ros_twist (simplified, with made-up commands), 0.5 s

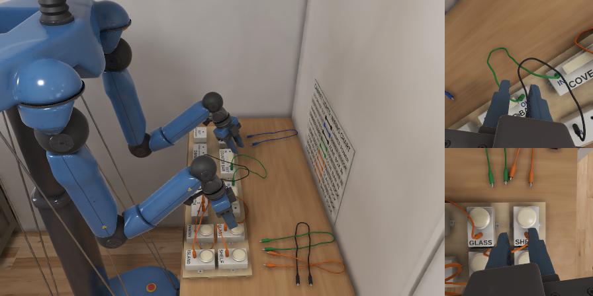R 465 -106 186, 36 0 -93, 24 -97 9, 25. L 485 268 194, 42 2 -91, -62 -73 -31, 25. Base. Camera 459 -898 1059, -2 80 -60, 100 3 1

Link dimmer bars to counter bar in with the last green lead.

right_twist: {linear: {x: 0.000, y: 0.000, z: 0.000}, angular: {x: 0.00, y: 0.00, z: 0.00}}
right_gripper: {position: 0.025}
left_twist: {linear: {x: 0.000, y: 0.000, z: 0.000}, angular: {x: 0.00, y: 0.00, z: 0.00}}
left_gripper: {position: 0.025}
cmd_vel: {linear: {x: 0.162, y: 0.116}, angular: {z: -0.126}}
